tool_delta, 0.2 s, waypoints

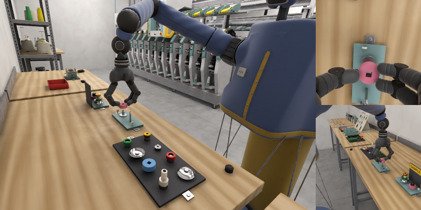R -150 294 757, 0 100 1, 81 -1 58, 27, tips 0 -26 159, 15 24 161, -15 24 160. Camera 365, 2 36 93, 100 -5 0

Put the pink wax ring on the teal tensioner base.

R500500503500500500485t500517491i500485493m500485493
